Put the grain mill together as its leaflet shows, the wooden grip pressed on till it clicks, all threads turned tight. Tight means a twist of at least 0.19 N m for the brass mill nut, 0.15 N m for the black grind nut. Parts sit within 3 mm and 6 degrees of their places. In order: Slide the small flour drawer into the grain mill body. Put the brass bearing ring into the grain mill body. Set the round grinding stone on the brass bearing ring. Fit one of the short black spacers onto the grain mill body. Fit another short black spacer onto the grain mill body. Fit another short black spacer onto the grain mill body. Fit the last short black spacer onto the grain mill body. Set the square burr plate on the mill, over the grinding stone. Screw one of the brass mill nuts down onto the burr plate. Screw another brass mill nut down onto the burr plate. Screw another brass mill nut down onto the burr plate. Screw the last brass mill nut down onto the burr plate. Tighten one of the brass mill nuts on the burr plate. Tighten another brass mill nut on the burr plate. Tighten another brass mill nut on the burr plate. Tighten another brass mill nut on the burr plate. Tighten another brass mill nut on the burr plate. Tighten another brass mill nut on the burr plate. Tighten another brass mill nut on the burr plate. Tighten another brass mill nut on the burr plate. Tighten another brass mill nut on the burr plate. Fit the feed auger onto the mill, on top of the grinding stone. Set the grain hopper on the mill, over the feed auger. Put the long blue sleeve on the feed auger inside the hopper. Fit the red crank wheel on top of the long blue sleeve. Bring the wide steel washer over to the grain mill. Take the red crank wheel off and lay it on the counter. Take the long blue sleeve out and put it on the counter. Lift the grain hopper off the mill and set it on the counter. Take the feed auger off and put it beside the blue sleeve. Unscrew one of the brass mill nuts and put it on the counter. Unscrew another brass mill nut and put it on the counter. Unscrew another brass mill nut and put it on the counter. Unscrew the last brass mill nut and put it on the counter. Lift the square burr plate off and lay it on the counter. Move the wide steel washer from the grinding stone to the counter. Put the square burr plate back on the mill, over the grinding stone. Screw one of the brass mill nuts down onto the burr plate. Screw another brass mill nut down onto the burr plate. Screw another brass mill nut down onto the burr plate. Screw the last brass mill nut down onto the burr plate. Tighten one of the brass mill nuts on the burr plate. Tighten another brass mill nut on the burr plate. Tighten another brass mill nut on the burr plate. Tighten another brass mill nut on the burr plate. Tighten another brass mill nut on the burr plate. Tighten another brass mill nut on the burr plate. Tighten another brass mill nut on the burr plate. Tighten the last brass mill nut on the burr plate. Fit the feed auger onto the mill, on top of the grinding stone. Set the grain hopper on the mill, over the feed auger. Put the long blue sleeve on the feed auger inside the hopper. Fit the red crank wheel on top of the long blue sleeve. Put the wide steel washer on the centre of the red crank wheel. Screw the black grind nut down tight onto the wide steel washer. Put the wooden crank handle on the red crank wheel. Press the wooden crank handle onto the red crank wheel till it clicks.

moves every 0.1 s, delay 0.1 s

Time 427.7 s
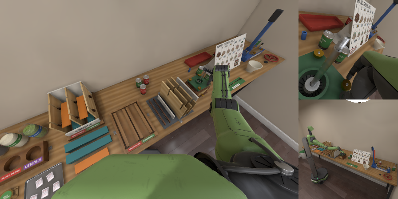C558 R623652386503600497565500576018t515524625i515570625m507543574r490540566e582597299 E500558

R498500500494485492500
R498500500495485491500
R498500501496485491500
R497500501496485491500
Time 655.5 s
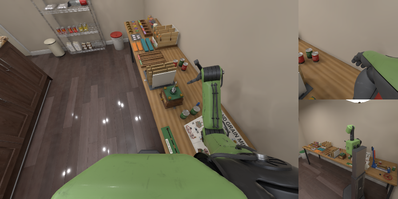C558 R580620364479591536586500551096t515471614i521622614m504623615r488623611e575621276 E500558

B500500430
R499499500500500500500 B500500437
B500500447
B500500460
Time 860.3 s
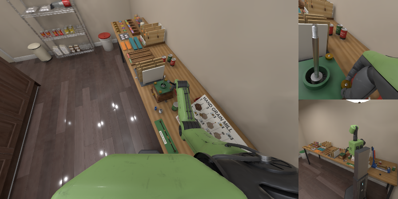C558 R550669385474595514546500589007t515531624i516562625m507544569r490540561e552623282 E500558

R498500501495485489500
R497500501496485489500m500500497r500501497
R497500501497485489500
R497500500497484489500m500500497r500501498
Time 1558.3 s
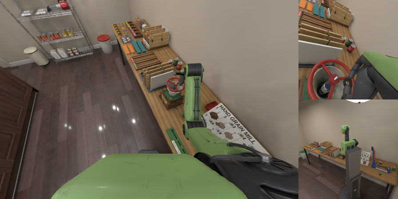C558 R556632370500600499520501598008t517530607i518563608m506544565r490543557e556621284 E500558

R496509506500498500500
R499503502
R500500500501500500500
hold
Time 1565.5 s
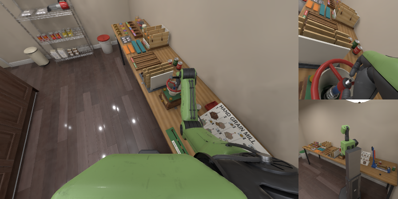C558 R554645375500600500515500599019t517523607i517571608m506544574r490540565e554622282 E500558

hold
R499498500
R500497500
R500491500
R500481500
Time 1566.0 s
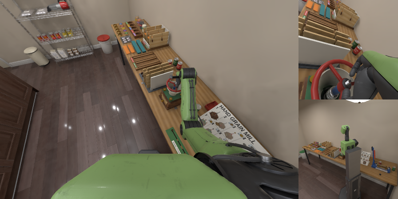C558 R554644375500600500515500599019t517523607i517571608m506544574r490540566e554622283 E500558

R500471500
R500465500
R500471500
R500485500
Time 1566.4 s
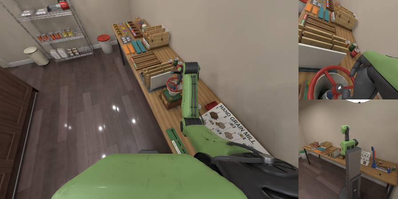C558 R554633375500600500515500599019t517523607i517571608m506544574r490540566e554620286 E500558

hold
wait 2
Rt500500501i500501502
Rt500495508i498508510
Rt501483516i498521516
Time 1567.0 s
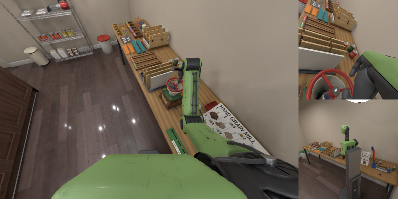C558 R554629375500600500515500599020t517523607i517572609m506544574r490540566e554619288 E500558

Rt501471515i499528513
Rt499471508i501522506
Rt498483501i501513500
Rt497492499
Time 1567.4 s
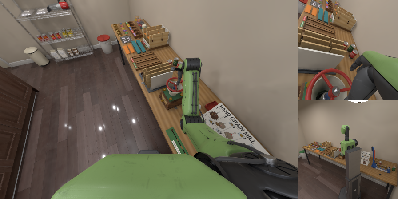C558 R554629375500600500515500599066t517492624i515602625m506544574r490540566e554619288 E500558

hold
hold
R508505487500504500500t500511501i500492501
R516511473500508501500t500514501i499488501
R522513462500511501500t500514501i500488501
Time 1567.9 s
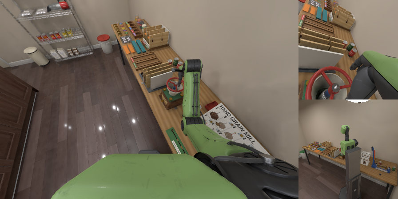C558 R556631371500600500519500598062t515494624i515599626m506544574r490540566e555619286 E500558

R523512458500512501500t500512500i500493499
R520510459500511500500t500513500i500491499
R515507465500509500500t500505500i500489500
R508504479t500504500i500495500
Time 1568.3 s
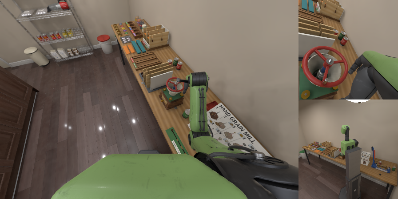C558 R564635355499600501535500594039t515511624i515586625m506544574r490540566e563626272 E500558

R503502493499502500500t500503500i500495500
Rt501511499i501490499m500500499r500500499
Rt500501500i500497500m500499500r500500501
Rt501509499i501490499r500500499
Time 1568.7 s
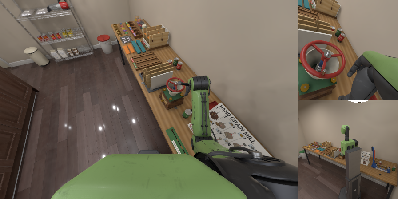C558 R566636351499600500538500593028t515517624i516576625m506544574r490540566e566628267 E500558

Rt499497500i499504500m500500501r500500501
R500499499t500497500 B500500499
B500500495
B500500492
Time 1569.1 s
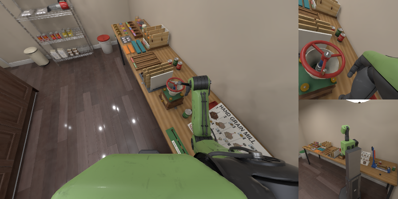C558 R566636351500600500538500593030t515516624i515578625m506544574r490540566e566628268 E500558

Rt500499500 B499500493
B496500492
B490500484
B484500473
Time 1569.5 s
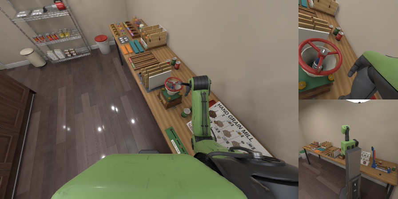C558 R566636351500600500538501593032t515514624i515579625m506544575r490540567e566628268 E500558

R501499497 B477501462
B470501452
B465502444
R500499498 B460502437
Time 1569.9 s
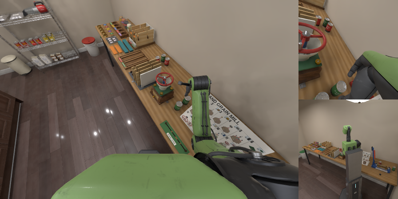C558 R566636351500600500538501593032t515514624i515579625m506544575r490540567e565628270 E500558

B456503430
R500499498 B453503425
R500499498500501500500 B451504421
B449504419
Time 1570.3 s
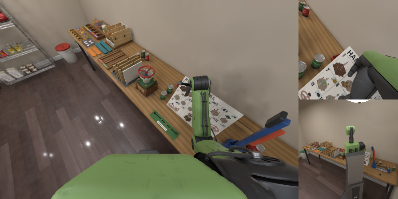C558 R566636351500600500538500593032t515514624i515579625m506544575r490540567e565628271 E500558

B448504419
R499499499 B449504420
B451504421
B453504425
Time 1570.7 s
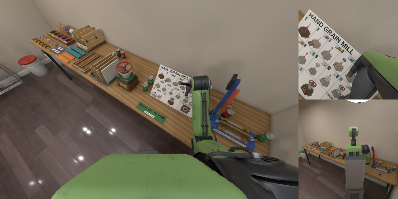C558 R566636351499600500539501592032t515514624i515579625m506544575r490540567e564628272 E500558

B455503430
R499500501 B460503437
B465502444
B470502453
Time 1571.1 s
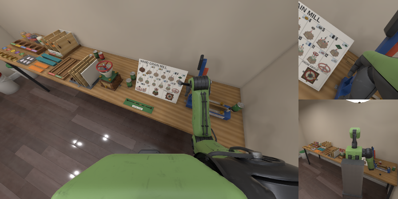C558 R566636351499600500538500592032t515514624i515579625m506544575r490540567e566628268 E500558

B475502463
B482501472
R499500502500499500500 B489501483
hold
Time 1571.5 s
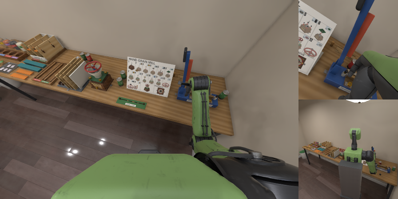C558 R566636351499600500538500592032t515514624i515579625m506544575r490540567e566628269 E500558

hold
hold
R500501501
hold
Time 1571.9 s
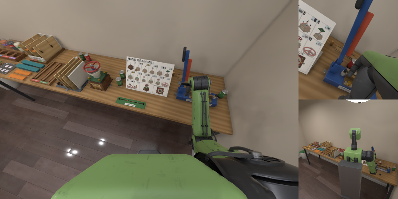C558 R566636351500600500538500593032t515514624i515579625m506544575r490540567e566628267 E500558

hold
hold
hold
R509514501500503500500 B500500500
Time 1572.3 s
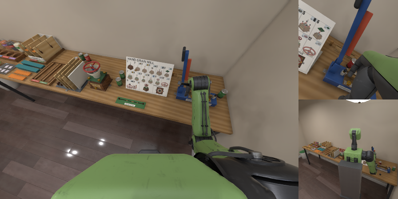C558 R566636351500600500538500593032t515514624i515579625m506544575r490540567e566628268 E500558

R518527500499507500500
R525537498499509500500
R529540496500509500500
R530542493500510500500
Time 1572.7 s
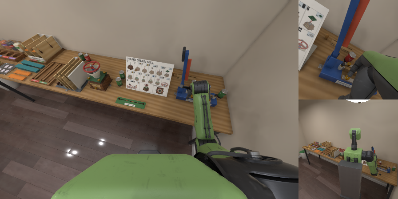C558 R574648351499600499546502589032t515514624i515579625m506544575r490540567e570628263 E500558

R531540491500510500500
R531539489500509500500
R532538486500508499500
R533536484500508499500
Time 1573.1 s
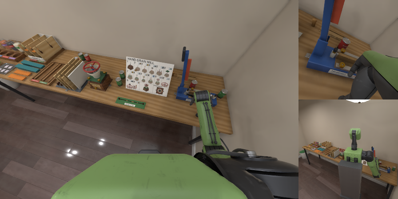C558 R587665347499600499558502581032t515514624i515579625m506544575r490540567e577628255 E500558

R533535482501508499500
R532532481501508499500
R530529480501507499500
R525523483501506499500
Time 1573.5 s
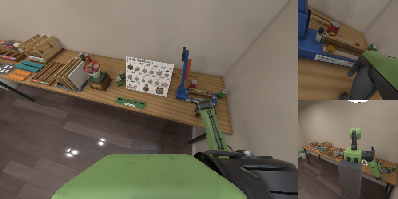C558 R600679340499600499567501574032t515514624i515579625m506544575r490540567e583627248 E500558

R519516486500504499500
R511508492
R504502498500501500500
hold
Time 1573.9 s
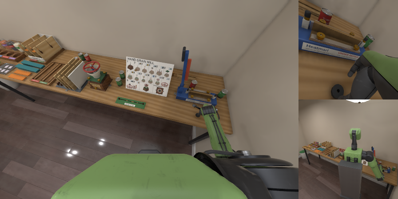C558 R607686335500600500571500571032t515514624i515579625m506544575r490540567e586625244 E500558

hold
R500500500
hold
R500508500500498500500
R500522500500495500500
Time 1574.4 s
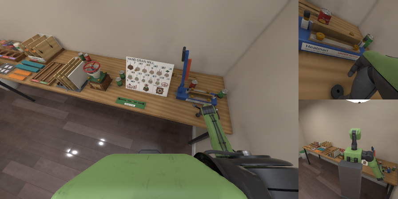C558 R607686335500600500570500571032t515514624i515579625m506544575r490540567e586625244 E500558

R500530499500494500500
R500528499500494500500
R500519500500496500500
R500508500
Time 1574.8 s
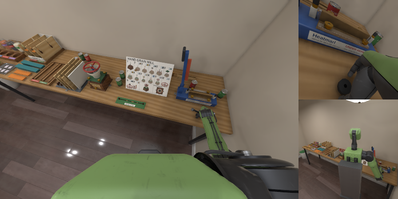C558 R607697335500600499565501576032t515514624i515579625m506544575r490540567e583627246 E500558

hold
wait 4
R501500500
hold
hold
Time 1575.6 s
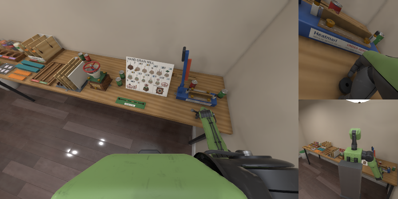C558 R607698335500600500564500577032t515514624i515579625m506544575r490540567e583627246 E500558

hold
Rt500505500i501495500
hold
Rt500505500i500495500
Rt500504500i500496500
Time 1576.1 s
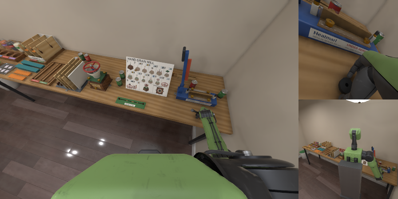C558 R607698335500600500564500577026t515518624i515575625m506544575r490540567e583627246 E500558

Rt500504500i500496500
Ri500496500
Rt500504500i500496500
Rt500504500i500496500
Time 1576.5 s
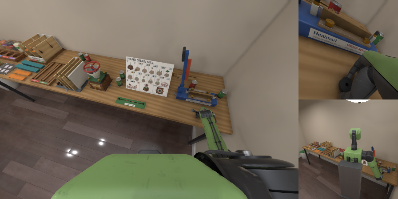C558 R607698335500600500564500577020t515522624i515571625m506544575r490540567e583627246 E500558

Rt500501500i500499500
Rt500503499i500497499m500500499r500500499
Rt500507498i501492498m500500497r500500497
Rt500511498i501489498
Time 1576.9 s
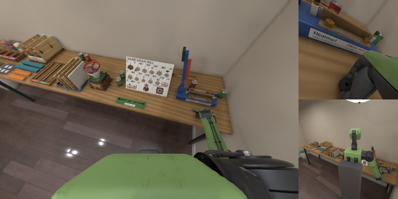C558 R607698335500600500564500577018t516523624i515570625m506544574r490540566e583627246 E500558

Rm500500497r500500497
Rm500500497r500500497
Rt500511498i501489498m500500497r500500497
Rm500500497r500500497
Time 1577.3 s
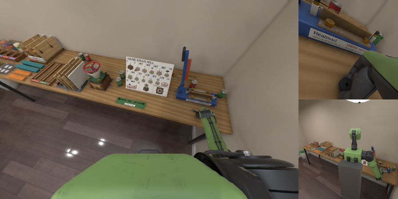C558 R607698335500600500564500577017t515524624i515569625m506544570r490540562e583627246 E500558

Rt501511498m500500497r500500497
R500492500500501500500
R501480500500504500500m500500497r500501497
R499466503500506500500
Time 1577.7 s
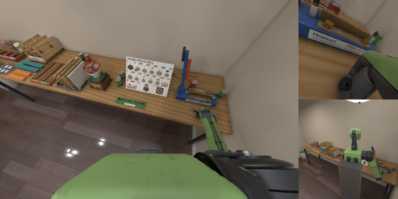C558 R608694335500600500566500575017t515525624i515569625m506544566r490541558e584626245 E500558

R495456506500507500500m500500497
R491451511500506500500i502489497m500501498r500501499
R487452516500504500500
R483453518
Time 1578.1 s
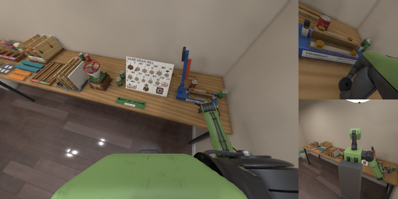C558 R604675340500600500572500569017t516524624i515569625m507545563r490542556e587625248 E500558

R482453518
R482453515
R481452511
R481451507500499500500
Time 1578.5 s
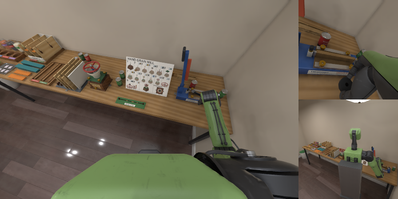C558 R598658345500600500572500569017t516524624i515569625m506545563r490542556e585624254 E500558

R481451504
R482454501500499500500
R483458499
R488470498
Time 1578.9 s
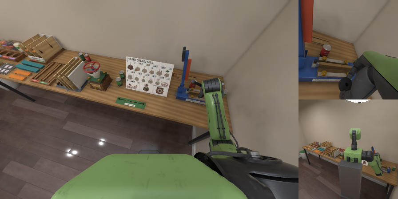C558 R590637346500600501571499570017t516524624i515569625m506545563r490542556e584623262 E500558

R494486499
R499498500499500500500
hold
R500500500
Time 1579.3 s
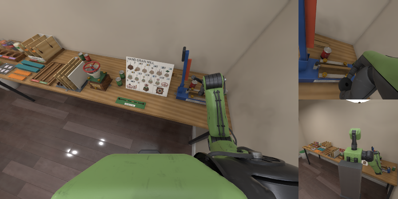C558 R588632346500600500571500570017t516524624i515569625m506545563r490542556e583622266 E500558

B500500504
B500500516
B500500533
R498500502 B500500549
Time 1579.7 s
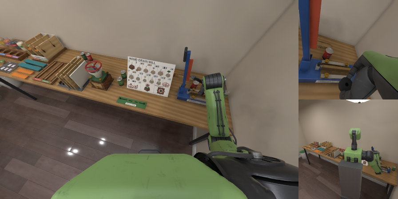C558 R588632346500600500571500570017t516524624i515569625m506545563r490542556e583622266 E500558

R498500502500499500500 B500500561
B500500568
R499500500 B500500571
B500500569
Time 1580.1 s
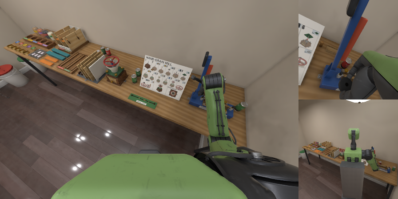C558 R588632346500600500571500571017t516524624i515569625m506545563r490542556e584622264 E500558

B500500562
B500500550
B500500536
R501500499 B500500519
